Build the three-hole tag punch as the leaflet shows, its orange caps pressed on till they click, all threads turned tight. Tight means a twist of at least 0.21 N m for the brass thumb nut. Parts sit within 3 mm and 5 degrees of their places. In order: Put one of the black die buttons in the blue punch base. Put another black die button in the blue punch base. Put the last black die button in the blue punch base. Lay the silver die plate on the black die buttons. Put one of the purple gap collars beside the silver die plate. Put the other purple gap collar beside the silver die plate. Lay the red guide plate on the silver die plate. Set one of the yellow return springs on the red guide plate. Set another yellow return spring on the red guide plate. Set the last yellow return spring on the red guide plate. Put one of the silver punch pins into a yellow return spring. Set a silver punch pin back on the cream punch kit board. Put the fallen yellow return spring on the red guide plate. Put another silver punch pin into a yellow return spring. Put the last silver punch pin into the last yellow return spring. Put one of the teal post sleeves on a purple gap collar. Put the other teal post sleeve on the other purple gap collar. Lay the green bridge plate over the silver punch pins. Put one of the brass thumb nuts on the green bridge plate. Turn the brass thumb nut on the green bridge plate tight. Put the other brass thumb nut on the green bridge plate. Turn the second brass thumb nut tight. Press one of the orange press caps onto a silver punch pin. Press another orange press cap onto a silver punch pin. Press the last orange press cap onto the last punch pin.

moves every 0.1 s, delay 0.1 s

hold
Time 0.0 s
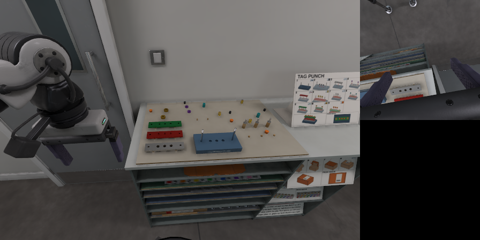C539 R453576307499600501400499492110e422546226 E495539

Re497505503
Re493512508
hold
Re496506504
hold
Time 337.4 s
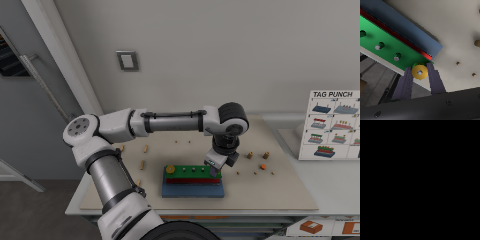C542 R534619318500600500580500559027e444574317 E500542

R500500500499541500500e501512503
R500500500499531500500e500496500
R499500500499525500500e496486496
R499500500500524500500
R500500500500524500500
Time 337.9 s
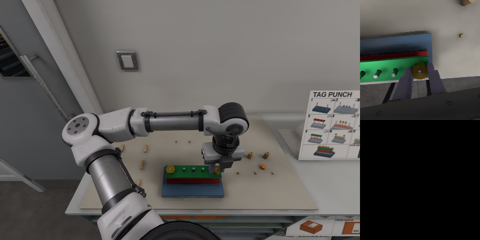C542 R534619318500600500600500504027e444573317 E500542

R500500500500523500500e501506502
R500500500500518500500
R500500500500512500500
R500500500500509499500
R500500500500498500500
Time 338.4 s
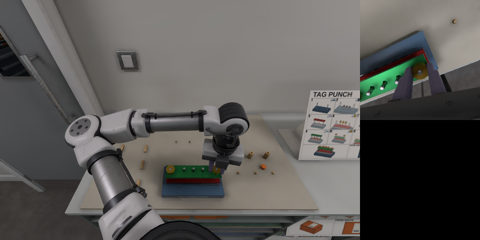C542 R534619318500600500597500476027e445576318 E500542

hold
R500500500500497500500
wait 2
R500500500500504500500
R500500500500508500500
R500500500500508500500
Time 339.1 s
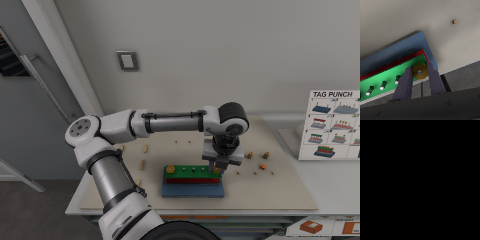C542 R534619318500600500597500477027e445577318 E500542

hold
hold
R500500500500501500513
hold
hold
hold
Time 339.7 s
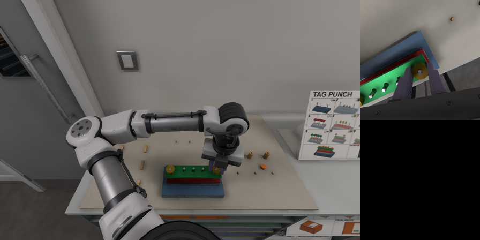C542 R534619318500600500596500472032e445577318 E500542

hold
hold
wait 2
R500494500e499488498
R501488500500499500500e500481498
R505484502500495500500e506482502
